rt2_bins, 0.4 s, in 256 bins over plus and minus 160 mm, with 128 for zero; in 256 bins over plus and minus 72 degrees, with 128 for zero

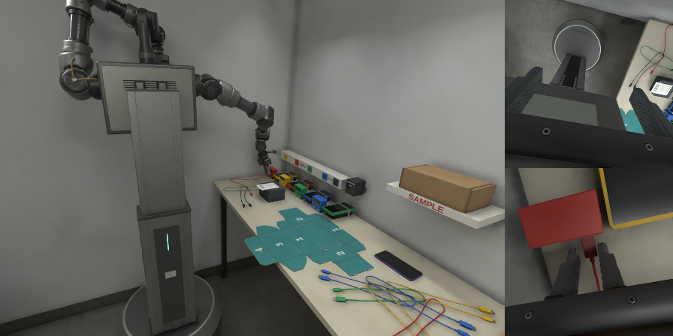R 315 -736 49, 0 -31 -95, -100 -1 0, 24. L 260 -58 639, 0 0 -100, 0 -100 0, 110. Base. Camera -1176 73 653, 86 -40 -32, -41 -91 3

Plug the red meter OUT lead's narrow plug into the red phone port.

0 116 162 149 128 128 164 207 128 128 128 128 128 128 0 128 128 128
